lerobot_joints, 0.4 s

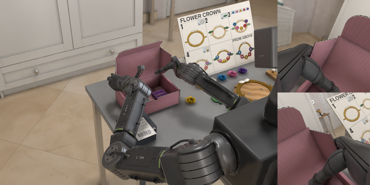R joints 41 10 -34 85 -11 -59 115, 710 -74 136, 70 54 -47, 61 -79 0, 81, tips 13 -10 103, 18 87 105, 3 89 105, -11 90 102, -23 88 86. L joints 49 24 -49 86 -1 -57 127, 714 105 138, 68 -56 -47, -63 -78 0, 81, tips 13 11 103, 18 -88 105, 3 -89 106, -11 -90 102, -24 -88 86. Torso joints 598. Base. Camera -352 608 1007, 68 -37 -63, -47 -88 1
{"right_j1.pos": 40.7, "right_j2.pos": 9.8, "right_j3.pos": -34.3, "right_j4.pos": 84.7, "right_j5.pos": -11.5, "right_j6.pos": -58.7, "right_j7.pos": 114.5, "right_grip.pos": 100, "right_thumb_x.pos": 12.5, "right_thumb_y.pos": -10.4, "right_thumb_z.pos": 103.3, "right_index_x.pos": 17.9, "right_index_y.pos": 86.6, "right_index_z.pos": 104.5, "right_middle_x.pos": 3.1, "right_middle_y.pos": 89.1, "right_middle_z.pos": 105.5, "right_ring_x.pos": -10.5, "right_ring_y.pos": 90.3, "right_ring_z.pos": 102.1, "right_little_x.pos": -23.4, "right_little_y.pos": 88.0, "right_little_z.pos": 85.7, "left_j1.pos": 49.1, "left_j2.pos": 23.5, "left_j3.pos": -49.5, "left_j4.pos": 86.0, "left_j5.pos": -1.1, "left_j6.pos": -57.1, "left_j7.pos": 126.8, "left_grip.pos": 100, "left_thumb_x.pos": 12.9, "left_thumb_y.pos": 10.7, "left_thumb_z.pos": 103.2, "left_index_x.pos": 17.6, "left_index_y.pos": -88.2, "left_index_z.pos": 104.6, "left_middle_x.pos": 3.5, "left_middle_y.pos": -89.3, "left_middle_z.pos": 105.5, "left_ring_x.pos": -11.0, "left_ring_y.pos": -90.0, "left_ring_z.pos": 102.3, "left_little_x.pos": -23.8, "left_little_y.pos": -87.6, "left_little_z.pos": 85.9, "t1.pos": 597.7, "forward.pos": 0.0, "left.pos": 0.0, "turn_left.pos": 0.0}

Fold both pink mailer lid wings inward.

{"right_j1.pos": 41.9, "right_j2.pos": 18.5, "right_j3.pos": -35.1, "right_j4.pos": 85.1, "right_j5.pos": 0.1, "right_j6.pos": -49.4, "right_j7.pos": 103.4, "right_grip.pos": 100, "right_thumb_x.pos": 12.5, "right_thumb_y.pos": -9.9, "right_thumb_z.pos": 103.4, "right_index_x.pos": 17.8, "right_index_y.pos": 81.7, "right_index_z.pos": 106.3, "right_middle_x.pos": 3.1, "right_middle_y.pos": 89.2, "right_middle_z.pos": 105.5, "right_ring_x.pos": -10.4, "right_ring_y.pos": 89.7, "right_ring_z.pos": 102.2, "right_little_x.pos": -23.4, "right_little_y.pos": 88.0, "right_little_z.pos": 85.7, "left_j1.pos": 50.7, "left_j2.pos": 31.3, "left_j3.pos": -50.9, "left_j4.pos": 85.0, "left_j5.pos": 7.7, "left_j6.pos": -44.8, "left_j7.pos": 116.2, "left_grip.pos": 100, "left_thumb_x.pos": 12.9, "left_thumb_y.pos": 10.1, "left_thumb_z.pos": 103.5, "left_index_x.pos": 17.6, "left_index_y.pos": -89.1, "left_index_z.pos": 104.2, "left_middle_x.pos": 3.5, "left_middle_y.pos": -88.7, "left_middle_z.pos": 105.5, "left_ring_x.pos": -10.9, "left_ring_y.pos": -90.5, "left_ring_z.pos": 102.5, "left_little_x.pos": -23.3, "left_little_y.pos": -87.0, "left_little_z.pos": 86.3, "t1.pos": 597.7, "forward.pos": 0.0, "left.pos": -0.2, "turn_left.pos": 0.0}
